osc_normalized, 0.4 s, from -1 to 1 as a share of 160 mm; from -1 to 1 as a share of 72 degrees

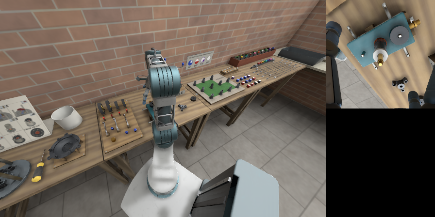R 377 -345 1067, 0 0 -100, -20 -98 0, 160, tips 0 -93 158, 124 0 138, 0 94 158, -124 0 139. Base. Head -54 46. Camera -13 98 1558, 40 -56 -72, -81 -59 0

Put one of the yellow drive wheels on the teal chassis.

[0.002, 0.002, 0.064, 0.000, 0.000, 0.000, -1.00, 0.000, 0.019, -0.003, 0.000, 0.000, 0.000, 0.000, 0.000, 0.000, 0.006, 0.000, 0.005, 0.000, 0.000, 0.000, 0.000, 0.000]
